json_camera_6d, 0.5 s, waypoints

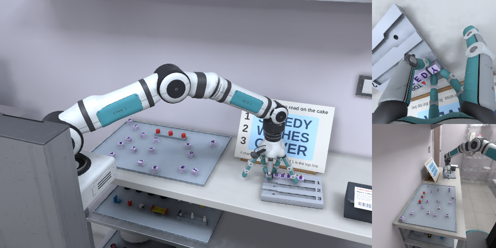R 314 185 1456, 2 89 45, 24 -44 87, 29, tips 0 -22 146, 90 -29 145, 13 18 146, -13 18 146, -95 -31 143. Base. Camera 860, -2 -89 -45
{"arm": {"position": [0.314, 0.185, 1.456], "rotation": [-0.970, -0.092, 0.224, 0.242, -0.438, 0.866], "gripper": 0.029, "thumb": [0.000, -0.022, 0.146], "index": [0.090, -0.029, 0.145], "middle": [0.013, 0.018, 0.146], "ring": [-0.013, 0.018, 0.146], "little": [-0.095, -0.031, 0.143]}, "base": [0.000, 0.000, 0.000]}

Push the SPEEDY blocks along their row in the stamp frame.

{"arm": {"position": [0.310, 0.184, 1.456], "rotation": [-0.970, -0.092, 0.224, 0.242, -0.438, 0.866], "gripper": 0.031, "thumb": [0.000, -0.023, 0.146], "index": [0.112, -0.036, 0.130], "middle": [0.014, 0.019, 0.147], "ring": [-0.014, 0.019, 0.147], "little": [-0.108, -0.035, 0.133]}, "base": [0.000, 0.000, 0.000]}
